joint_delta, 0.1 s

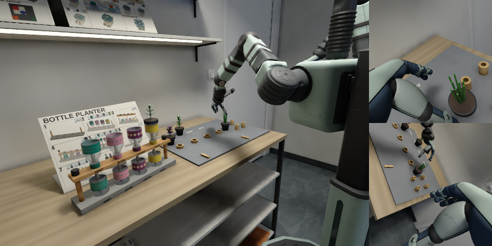R joints 170 -9 -46 121 -69 -34 -42, 388 -236 1133, 1 0 -100, 65 76 1, 81, tips 13 -10 103, 18 89 104, 3 90 105, -11 90 102. L joints 129 -10 -17 97 -28 12 34, 613 155 936, 11 -44 -89, -97 -25 0, 81, tips 13 8 104, 20 -86 105, 5 -86 105, -9 -34 55. Torso joints 712. Base. Camera -463 679 1218, 93 -24 -28, -27 -96 -5

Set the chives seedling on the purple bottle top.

R499501501499500500501500 L466493513484518522507490t500493501i500504500m500505500r500500500 B500500500
